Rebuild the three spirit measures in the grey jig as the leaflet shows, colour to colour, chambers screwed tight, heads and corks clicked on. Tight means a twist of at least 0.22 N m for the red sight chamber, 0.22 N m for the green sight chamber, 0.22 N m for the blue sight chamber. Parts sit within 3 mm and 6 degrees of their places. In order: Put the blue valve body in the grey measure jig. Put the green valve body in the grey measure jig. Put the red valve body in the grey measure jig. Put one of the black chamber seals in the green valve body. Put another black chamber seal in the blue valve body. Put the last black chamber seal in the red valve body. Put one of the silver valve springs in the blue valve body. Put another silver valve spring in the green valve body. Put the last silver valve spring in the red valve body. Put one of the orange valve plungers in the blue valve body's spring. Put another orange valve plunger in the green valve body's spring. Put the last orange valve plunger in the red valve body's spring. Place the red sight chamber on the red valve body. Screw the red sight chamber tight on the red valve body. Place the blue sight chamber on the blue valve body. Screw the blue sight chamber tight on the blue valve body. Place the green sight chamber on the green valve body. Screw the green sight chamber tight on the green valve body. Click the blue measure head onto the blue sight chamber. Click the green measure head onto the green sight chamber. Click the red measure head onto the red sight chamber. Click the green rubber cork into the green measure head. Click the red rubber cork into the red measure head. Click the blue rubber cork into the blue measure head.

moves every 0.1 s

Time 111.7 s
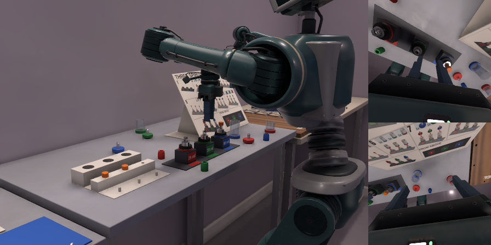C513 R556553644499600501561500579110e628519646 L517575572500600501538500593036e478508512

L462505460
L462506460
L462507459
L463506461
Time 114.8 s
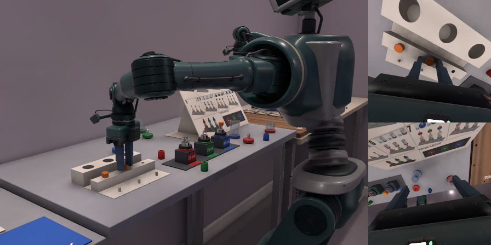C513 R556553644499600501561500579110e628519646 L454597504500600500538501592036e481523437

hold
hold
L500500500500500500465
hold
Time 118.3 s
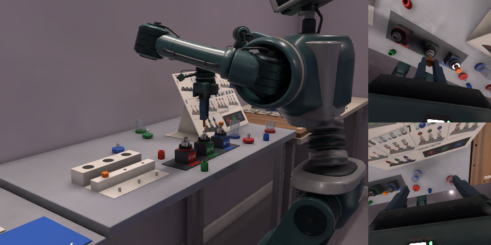C513 R556553644499600501561500579110e628519646 L514573565500600500538500593018e475506502

L501503501
L500501500
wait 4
L500501500
L500503500
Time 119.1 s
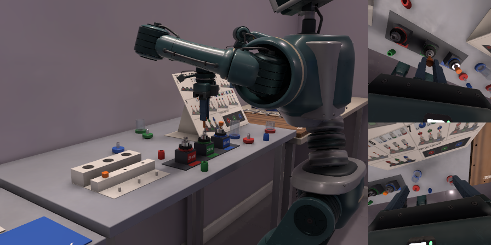C513 R556553644499600501561500579110e628519646 L514573565500600500538500593018e475506502

L501506500
L501506500
L501506500
L500506500
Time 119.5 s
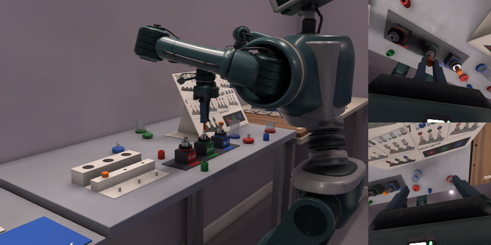C513 R556553644499600501561500579110e628519646 L515575565500600500538500592018e475507503

L500506500
L500506500
L500506500
L500506500
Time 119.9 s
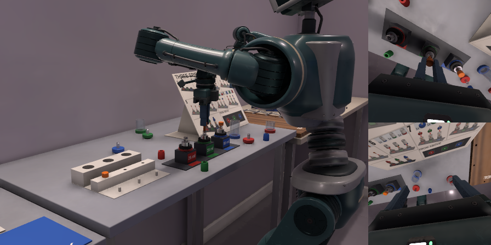C513 R556553644499600501561500579110e628519646 L515578565500600500538500592018e475509503

L500506500
L500506500
L500506500
L500506500
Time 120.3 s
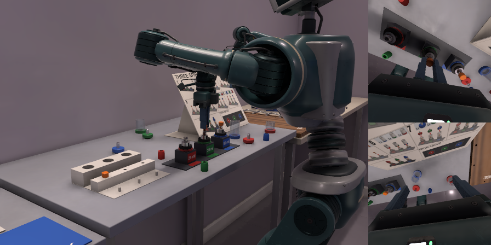C513 R556553644499600501561500579110e628519646 L515581565500600500538500592018e475510504

L500506500
L500504500
hold
hold
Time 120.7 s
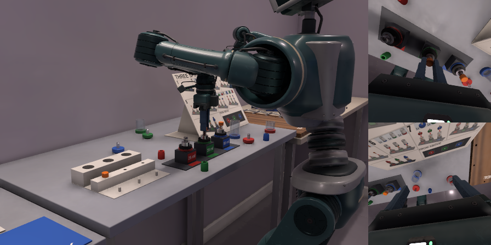C513 R556553644499600501561500579110e628519646 L515582565500600500538500593018e475511504

L500500500500500500515
L500500500500499500514
hold
L500500500500500500500
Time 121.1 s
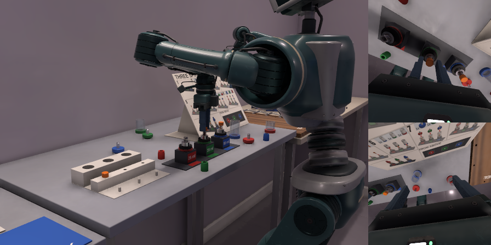C513 R556553644499600501561500579110e628519646 L515582565500600500538500593032e475511504

hold
hold
L500497500
L500494500
L500490500
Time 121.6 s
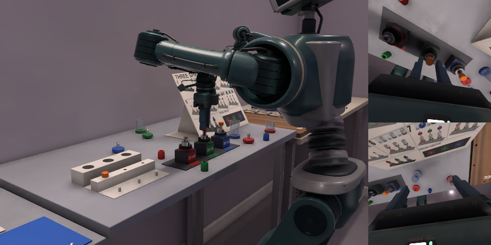C513 R556553644499600501561500579110e628519646 L515581565500600500538500593032e475510504

L498487497500500500504
L487486487
L475487475e492492464
L466493465e490496450
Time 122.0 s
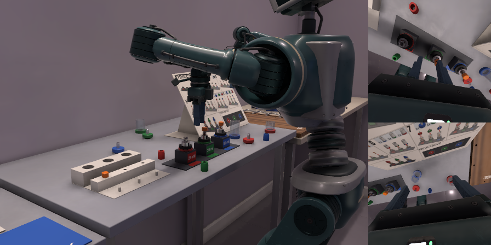C513 R556553644499600501561500579110e628519646 L508575558500600500538500593036e473508496

L463499460e492502446
L461504459e495507445
L461505460e499509446
L461507460e502510445
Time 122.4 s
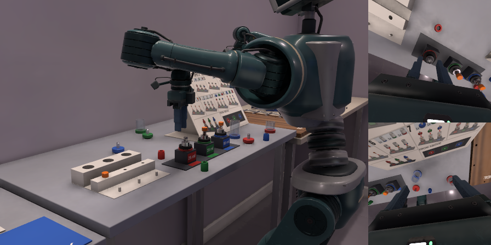C513 R556553644499600501561500579110e628520646 L492577541500600500538500593036e471510473

L461507460e506510449
L461507460e509511452
L462507460e512512456
L462507460e514511459
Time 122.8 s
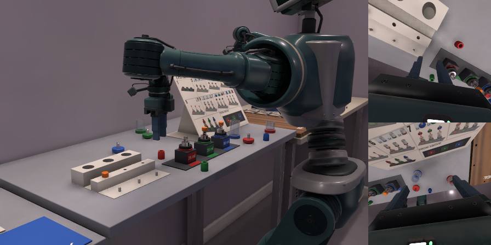C513 R556553644499600501561500579110e628519646 L476580524500600500538500593036e474514452

L462506461e515509464
L461506460e516508467
L461507460
L462508460
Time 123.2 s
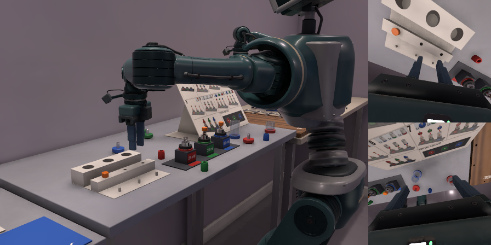C513 R556553644499600501561500579110e628520646 L459583507500600500538500593036e481518438

L463508462
L467509466
L471509471
L477510476
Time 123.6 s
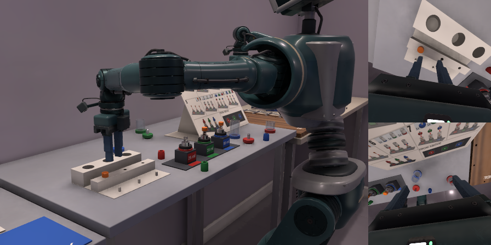C513 R556553644499600501561500579110e628520646 L446586494500600500538500593036e485522431

L482510481
L489510488
L494509494
hold
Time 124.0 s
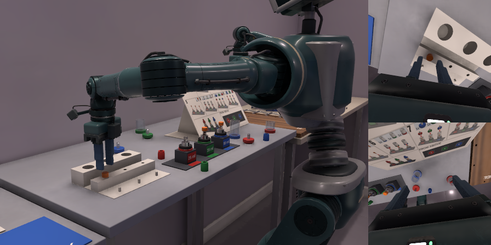C513 R556553644499600501561500579110e628520646 L442590489500600500538500593036e486523430

L499502500
hold
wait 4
L500508500
L500515500
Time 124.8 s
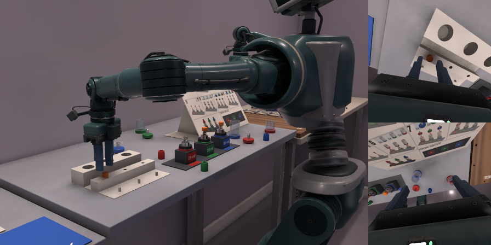C513 R556553644499600501561500579110e628520646 L442592489500600500538501593036e486523430

L500516500
L500512500
L500507500
hold
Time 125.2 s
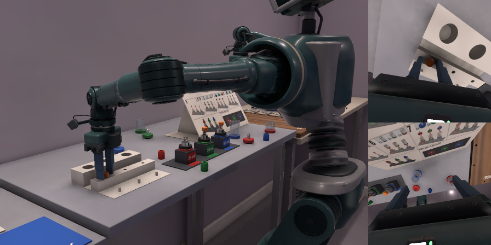C513 R556553644499600501561500579110e628520646 L442597489500600499538501593036e485524431

hold
L500500500500500500465
hold
hold
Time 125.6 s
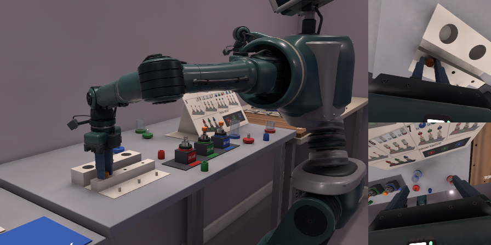C513 R556553644499600501561500579110e628520646 L442597489500600499538501593021e485524431

hold
hold
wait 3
L500494500
L500487500
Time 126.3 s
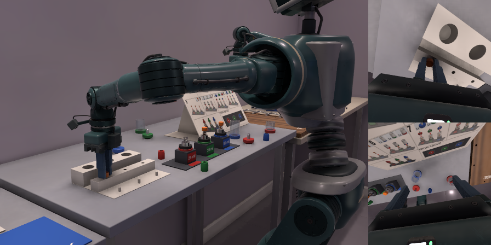C513 R556553644499600501561500579110e628520646 L442597489500600499538501593018e485524431

L500480500
L502476502
L511474511e501493500
L522475521e498491503
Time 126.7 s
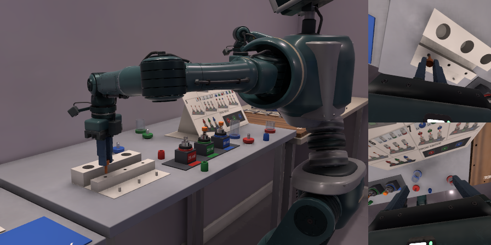C513 R556553644499600501561500579110e628520646 L444587491500600500537500593018e486522430

L530479529
L534484533
L537487535
L538489536
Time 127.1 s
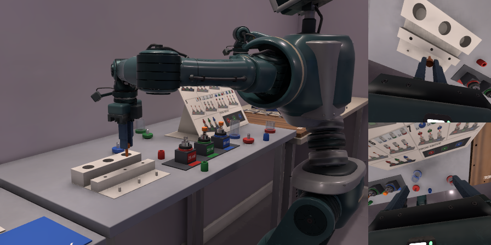C513 R556553644499600501561500579110e628519646 L457579504499600499537501593018e483519434

L538490536
L538490536e486488527
L538490536e486486530
L537490536e486487533
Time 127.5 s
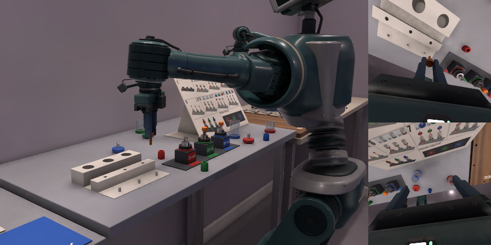C513 R556553644499600501561500579110e628520646 L473575519499600499537501593018e477514445

L537491536e487487536
L536492535e489486538
L534494532e492487539
L529496528
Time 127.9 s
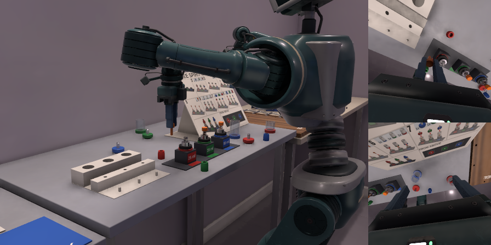C513 R556553644499600501561500579110e628520646 L488571534499600499537501593018e473509461

L524499523
L520501519
L514504513
L508506508
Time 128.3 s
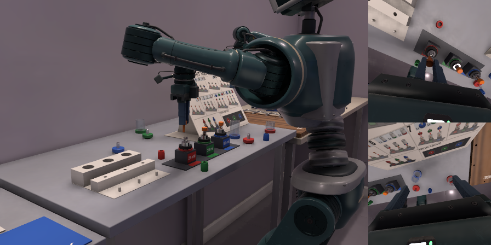C513 R556553644499600501561500579110e628520646 L497572542500600500538500593018e471507473

L503506504
hold
hold
L500500500
hold
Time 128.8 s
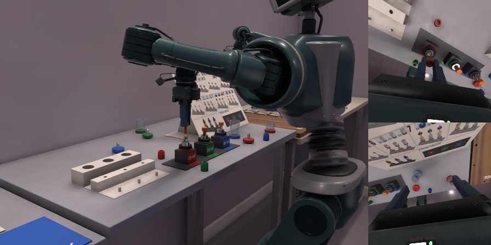C513 R556553644499600501561500579110e628520646 L498573543500600500537500593018e471508474

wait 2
L500501500
L500504500
L501506500
L501506499
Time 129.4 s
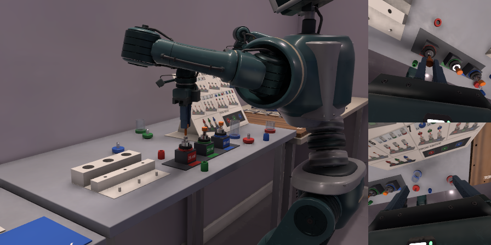C513 R556553644499600501561500579110e628520646 L498575543500600500538500593018e471508474

L500506499
L500506500
L500506500
L500506500
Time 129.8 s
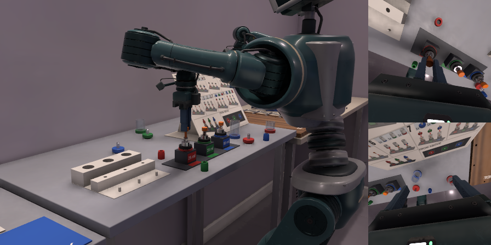C513 R556553644499600501561500579110e628520646 L498578543500600500538500593018e471510475

L500506500
L500505500
L500505500
L500506500
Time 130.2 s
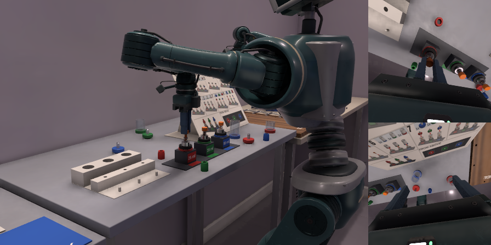C513 R556553644499600501561500579110e628520646 L498580543500600500538500593018e470511475

L500506500
L500506500
L500506500
L500505500
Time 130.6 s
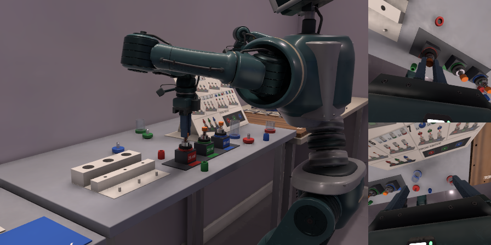C513 R556553644499600501561500579110e628520646 L498582543500600500538500593018e470512475

hold
L500501500
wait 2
L500501500500500500514
hold
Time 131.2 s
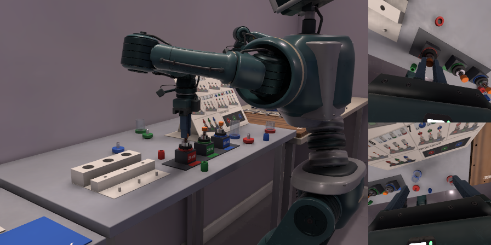C513 R556553644499600501561500579110e628520646 L498583543500600500538500593022e470512475

hold
hold
hold
hold
R508507501500501500460 L500496500
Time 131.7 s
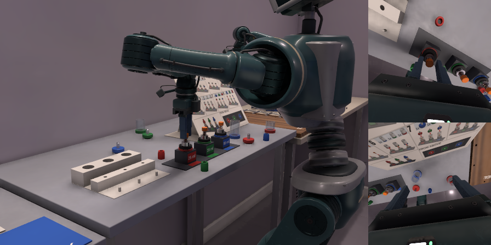C513 R557553644499600501561500579109e628520646 L498583543500600500538500593032e470513475

R518515502500503500460 L500493500
R529524504500505500460 L500489500
R535529504500507500462 L498486499e502490497
R540533504500508500500 L488479492
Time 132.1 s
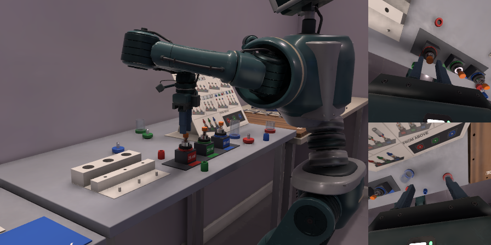C513 R569564646499600501567500574073e640523643 L497578543500600500538500593032e470510474

R543535505500509500500 L477472484
R542536505500509500500 L467471477
R538534504500508500500 L462474474
R532532504500507500500 L459477472
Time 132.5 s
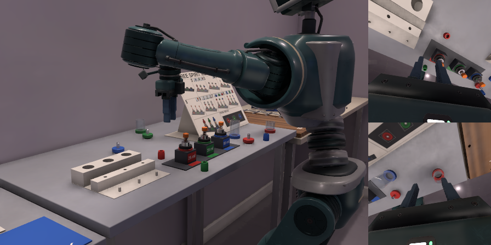C513 R586579648499600501576500565058e658525635 L483566533500600500537500593032e473508460

R525527503500506500500 L459478472
R518522502 L461480474e509500473
R512518501 L464483475e509498478
R506512501 L469486479e507500483
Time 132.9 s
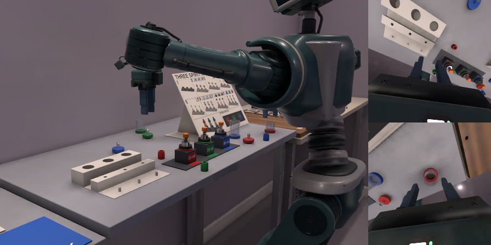C513 R593588648500600501578500562058e665524630 L467558522500600500538500593032e477509449

R502506500 L474487483
R500502500500501500500 L480490487
L485493490
L491496494
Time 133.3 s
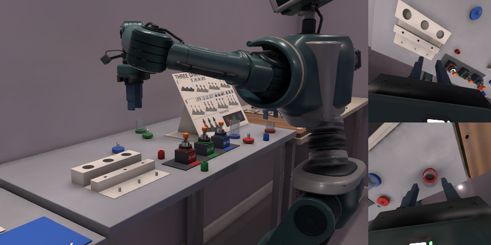C513 R593588648499600501579500562058e665524630 L460554517500600500538500593032e478509445

L495497497
hold
hold
hold
R500508501
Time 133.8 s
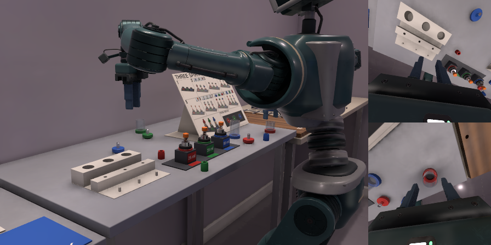C513 R593588648500600501579500562058e665524630 L459554516500600500537500593032e478509445

R500517501
R501522501
R501522500
R501517500
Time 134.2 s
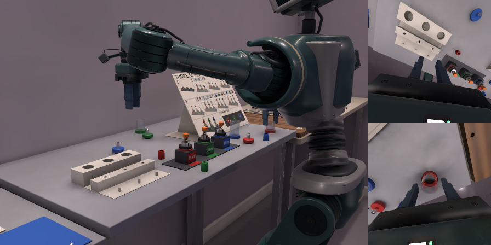C513 R593596649500600501579500562058e664524631 L459554516500600500537500593032e478509445

R500512500
R500506501500500500500
hold
hold
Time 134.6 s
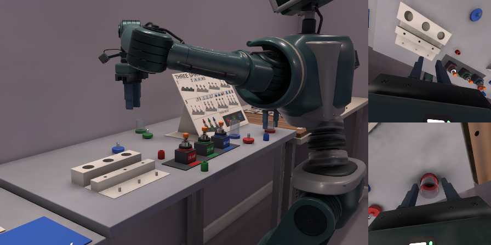C513 R593600649500600501579499562058e663525631 L459554516500600500537500593032e478509445

R500500500500500500460
R500500500500500500460
R500500500500500500460
R500500500500500500460
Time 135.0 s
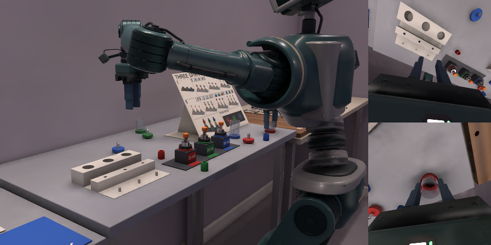C513 R593600649500600501579499562042e663525631 L459554516500600500537500593032e478509445

R500500500500500500460
R500500500500500500490
R500500500500500500490
R500500500500500500490
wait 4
R500494500
R499487499
R497482494500499500500
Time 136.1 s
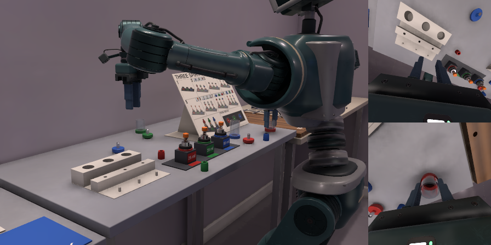C513 R593598649500600501579500562041e664524631 L459554516500600500537500593032e478509445

R493480488500498500500
R486479477500495500500
R480480466500492499500
R475484457500489499500
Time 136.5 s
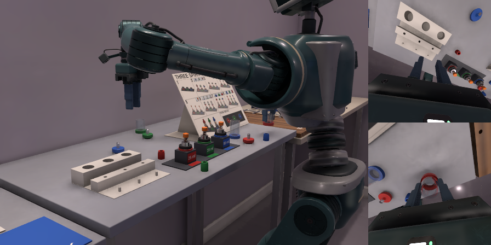C513 R588589640500600501574499567041e662525632 L459554516500600500537500593032e478509445

R473487453499488500500
R472489451499487500500e466503520 Le500501500
R472490450500487500500
R471491451500487500500
